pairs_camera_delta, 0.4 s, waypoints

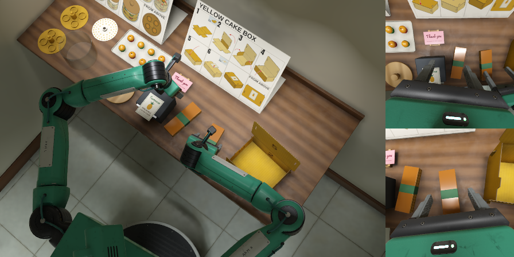R 61 50 1651, 29 -19 94, 88 44 -18, 85. L -71 -148 1600, 25 14 96, 65 71 -27, 70. Base. Camera 1670, -5 -31 -95

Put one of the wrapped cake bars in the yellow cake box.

R: position x=-4 y=-3 z=+6 rotation rx=+0.0 ry=+0.6 rz=+2.0 | L: position x=+0 y=+1 z=+0 | base forward=+0 left=+0 turn_left=+0.0
